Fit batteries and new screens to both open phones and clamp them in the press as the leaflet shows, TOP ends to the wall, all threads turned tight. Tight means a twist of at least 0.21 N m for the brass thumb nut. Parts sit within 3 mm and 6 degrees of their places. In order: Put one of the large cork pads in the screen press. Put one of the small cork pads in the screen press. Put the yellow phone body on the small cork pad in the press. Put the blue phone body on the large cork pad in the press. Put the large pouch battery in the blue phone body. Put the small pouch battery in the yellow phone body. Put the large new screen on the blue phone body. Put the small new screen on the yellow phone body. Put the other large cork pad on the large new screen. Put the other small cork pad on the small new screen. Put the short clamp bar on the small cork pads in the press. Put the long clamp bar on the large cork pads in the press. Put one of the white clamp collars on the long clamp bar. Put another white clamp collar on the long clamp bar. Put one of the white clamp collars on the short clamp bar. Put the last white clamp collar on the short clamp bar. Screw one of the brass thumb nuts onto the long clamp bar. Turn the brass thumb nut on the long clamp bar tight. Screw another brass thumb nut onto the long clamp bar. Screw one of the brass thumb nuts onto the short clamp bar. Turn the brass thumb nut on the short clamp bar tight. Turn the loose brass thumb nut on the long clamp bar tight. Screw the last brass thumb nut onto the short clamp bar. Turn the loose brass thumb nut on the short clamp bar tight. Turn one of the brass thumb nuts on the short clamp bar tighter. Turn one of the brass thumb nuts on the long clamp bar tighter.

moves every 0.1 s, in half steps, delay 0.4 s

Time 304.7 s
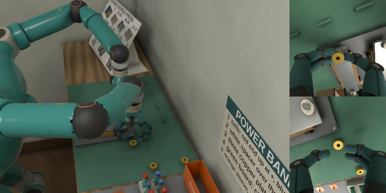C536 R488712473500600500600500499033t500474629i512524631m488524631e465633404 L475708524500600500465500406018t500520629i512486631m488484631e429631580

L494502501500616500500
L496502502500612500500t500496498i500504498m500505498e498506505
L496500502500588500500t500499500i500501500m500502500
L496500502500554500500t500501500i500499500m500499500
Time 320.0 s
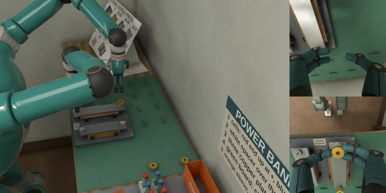C536 R429706511495600498474501597019t500481629i512517631m488515631e466633446 L472699540500600500500500600033t500526630i512476630m488476631e418611582

R500508500
R500504500
hold
hold
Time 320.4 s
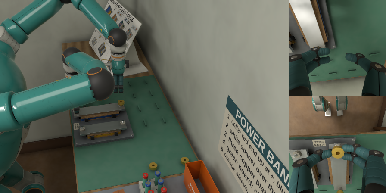C536 R429708511495600498474500597018t500481629i512517631m488515631e466633447 L472699540500600500500500600033t500526630i512476630m488476631e418611582

R499502498502504495500
R497502499504514489500
R499502498501552493500
R499502498499590498500
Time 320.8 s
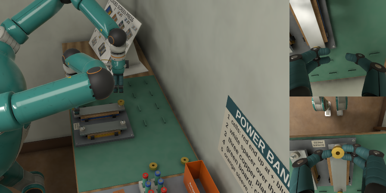C536 R429708512495600498474500597018t500481629i512517630m488515631e465633447 L472699540500600500500500600033t500526630i512476630m488476631e418611582

R498502501500606500500e495486504
R498502501500610500500
R498502501501610502500
R498502501501610502500e495482503
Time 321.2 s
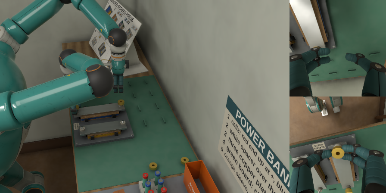C536 R429708511500600500511500599018t500481629i512517630m488515631e465631448 L472699540500600500500500600033t500526630i512476630m488476631e418611582

R499502503500610500500
R499502503500608500500
R501502502501610502500
R502502504501610502500e493482503
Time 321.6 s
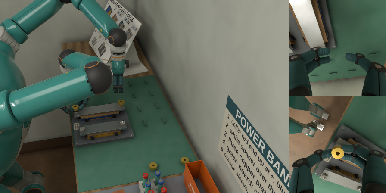C536 R429708511500600500581500558018t500480629i512517630m488515631e464627448 L473699540500600500500500600033t500526630i512476630m488476631e419611582

R502502504500610500500
R502502504500610500500
R502502504500610500500e492480506
R503502503501610502500
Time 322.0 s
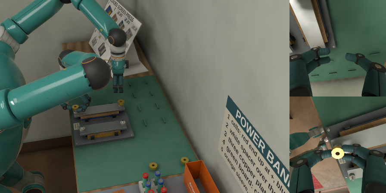C536 R429708511499600500598501480018t500480629i512517630m488515631e463624449 L472699540500600500500500600033t500526630i512476630m488476631e418611582

R503502503501612502500
R503502503499612503500e488478508
R503502503498610501500
R503502501500610500500
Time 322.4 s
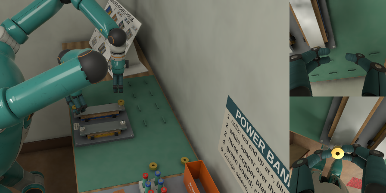C536 R429708511500600500551500414018t500480629i512517630m488515631e461620450 L472698540500600500500500600033t500526630i512476630m488476631e418610582

R503502501500608500500
R504502500499610503500e484474508
R503502501501610502500
R502502499500610500500t500504499m500497498
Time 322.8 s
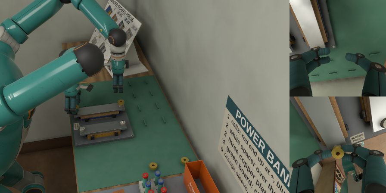C536 R429709511500600500470500404018t500480629i512517630m488515631e458615451 L472699540500600500500500600033t500526630i512476630m488476631e419611582

R502502499499610503500
R502502499499602503500
R499502498500562500500
R499502498500522500500
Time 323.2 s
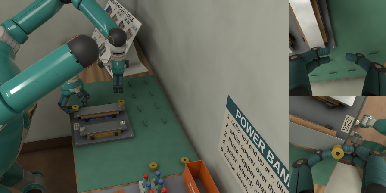C536 R429709512500600500409500458018t500480629i512517630m488515631e454609453 L472699540500600500500500600033t500526630i512476630m488476631e418611582

hold
R499502498500500500500
hold
hold
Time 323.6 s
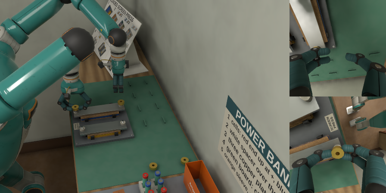C536 R429709512500600500400500506018t500480629i512517630m488514631e452606455 L472699540500600500500500600033t500526630i512476630m488476631e418611582

R499500498t500504499i500496499m500498499
R499498498t500501500i500499500m500499500
R501486497500498500500t500499500i500501500m500501500
R506472493500492500500t500498500i500502500m500502500
R523460478500478500500t500497499i500503499m500503499
R544456462500462500500t500500499i500500499m500498499
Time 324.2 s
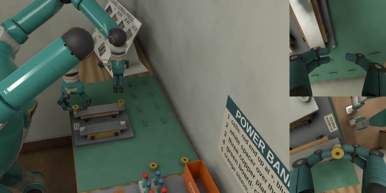C536 R429708511500600500400500506019t500480630i512517630m488515631e452606454 L472699540500600500500500600033t500526630i512476630m488476631e418611582

R560470448500446500500t500496500i500504500m500505499e524504418
R570486441500438500500i500505501m500507500e526514413
R575494437500434500500
R575498437499432498500t500499500
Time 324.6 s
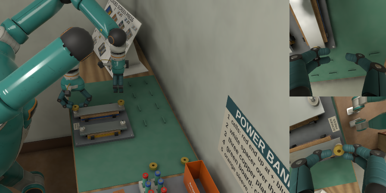C536 R433702508500600500400500494024t500477629i512519630m488518631e454604445 L472698540500600500500500600033t500526630i512476630m488476631e418611582

R575502437499432498500
R575502437499434498500
R575500437499434498500e500522429
R573500438499432498500e497520435
